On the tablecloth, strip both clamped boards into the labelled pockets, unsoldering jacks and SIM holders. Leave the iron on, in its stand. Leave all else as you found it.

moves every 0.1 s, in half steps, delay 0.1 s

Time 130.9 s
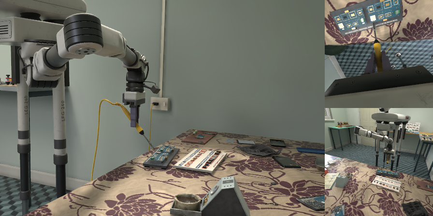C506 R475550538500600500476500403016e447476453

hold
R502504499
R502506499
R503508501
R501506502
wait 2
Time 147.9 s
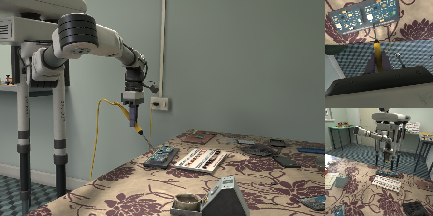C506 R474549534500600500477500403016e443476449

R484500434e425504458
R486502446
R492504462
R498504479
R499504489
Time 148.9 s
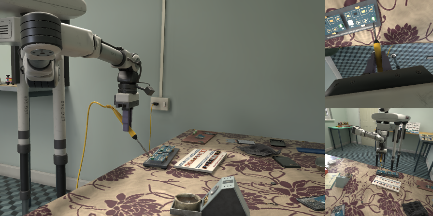C506 R470550518500600500477500403016e425478440

hold
hold
hold
R502504499
R504506498500502500500
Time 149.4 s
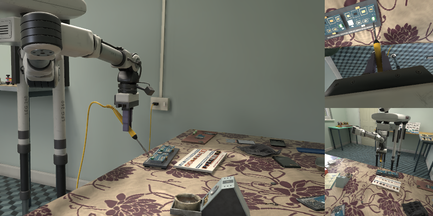C506 R470550518500600500477500403016e425478440

R504506498
R500506500
hold
hold
hold
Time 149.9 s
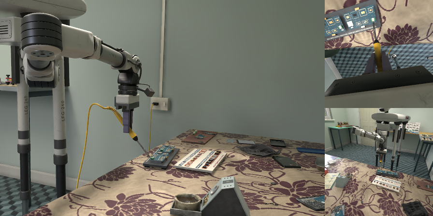C506 R471551518501600500476500403016e426479440

hold
hold
hold
hold
hold
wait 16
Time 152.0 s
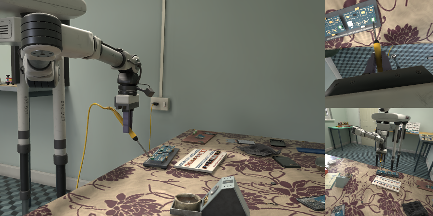C506 R471551518501600500476500403016e426479440

hold
hold
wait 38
R499498498
R500498496
R500500496501500502500
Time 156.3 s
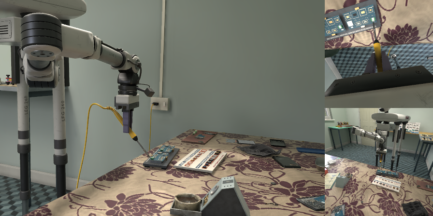C506 R470551518501600500476500403016e425479440

R500502496
R499502498
hold
hold
hold
hold
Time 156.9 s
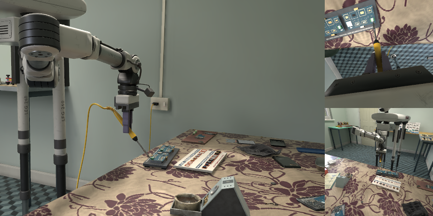C506 R470551517501600500476500403016e425479439

hold
hold
hold
hold
hold
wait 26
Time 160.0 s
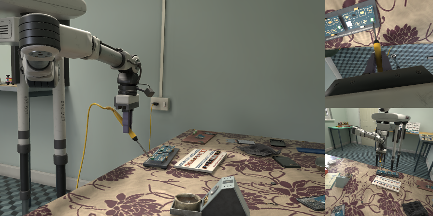C506 R470551517501600500476500403016e425479439

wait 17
R499500503
R500498504
R502500504
R502502504
hold
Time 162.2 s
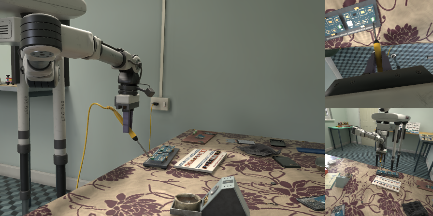C506 R471551518500600500476500403016e425479440

hold
hold
hold
hold
hold
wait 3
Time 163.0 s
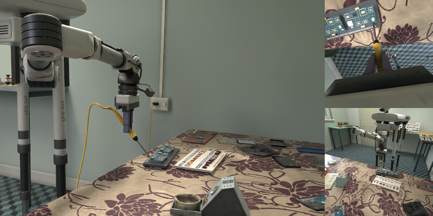C506 R471551518500600500476500403016e426479440

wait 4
R502500499
R501498497
R503498496
R505498497
R508500498
R506500499
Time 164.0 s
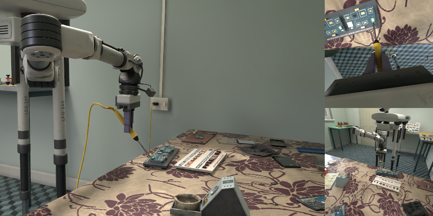C506 R471551517500600500476500403016e425480440

hold
R500498500
R495494503
R490490503
R492492502
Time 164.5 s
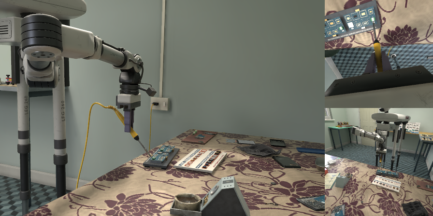C506 R471550518500600500476500403016e426480440

R494494501
hold
hold
hold
R500492500
R501482497499500498500e491486500
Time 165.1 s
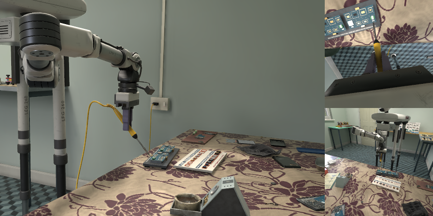C506 R470549518500600500476500403016e425479440

R507468478499500494500e469482496
R515462454498498492500e449488488
R522470424497498490500e423500476
R526486401496500488500e414516476
R530498391496500488500e411526476
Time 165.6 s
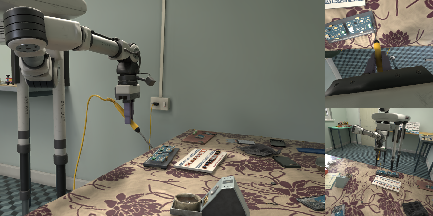C506 R473542509506600499477500403016e415477437

R531504390496498488500e422526484
R531508390497498490500e431526488
R530508391497498490500e437524492
R530506391496500488500
R531506390496500488500
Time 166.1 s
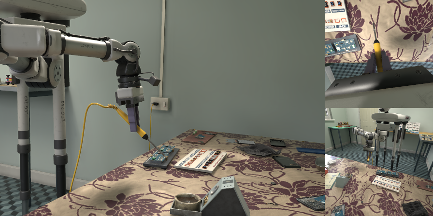C506 R481543480516599497478501402016e395484433

R532508392496500488500
R532508392496500488500e470526498
R532506392496498488500e479520499
R536510394497498490500e487522497
R540516408497500490500e503524496
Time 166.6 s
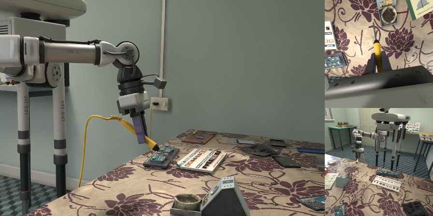C506 R489545451526596495478500402016e386491433

R542520425498500492500e516522496
R539520453
R533520477499500498500
R522512491
R512506496
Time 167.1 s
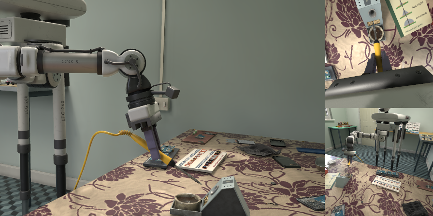C506 R499550434531595494479501402016e390496432

hold
R501502502
hold
hold
hold
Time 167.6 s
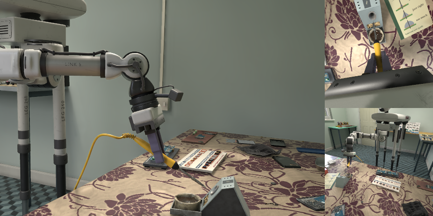C506 R500551433531595494479500402016e391497432

hold
hold
hold
R506502499
R513506495
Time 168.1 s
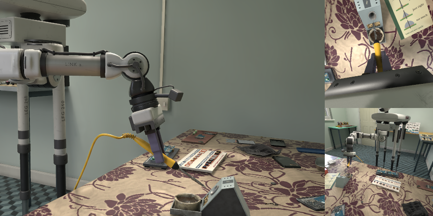C506 R500551433531595494479500402016e391497432

R526514494
R537522490
R544526489497500499500
R546526490
R545526491e547510503
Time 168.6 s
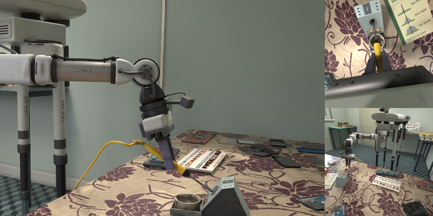C506 R508555432532595493479500402016e398500431

R545526491e545510504
R540522491e540508504
R534518492e534506505
R524514494
R517510498
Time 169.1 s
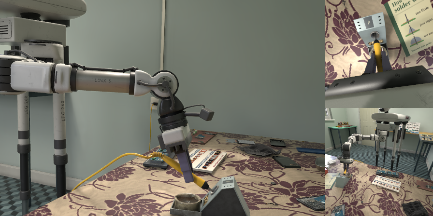C506 R519562429532595493479500402016e409503432

R510506497
R506502499500500500518
hold
hold
R500500500
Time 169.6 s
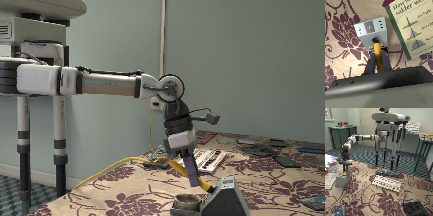C506 R522563429532595493479500402024e412504433

hold
hold
hold
R497492499
R494482501
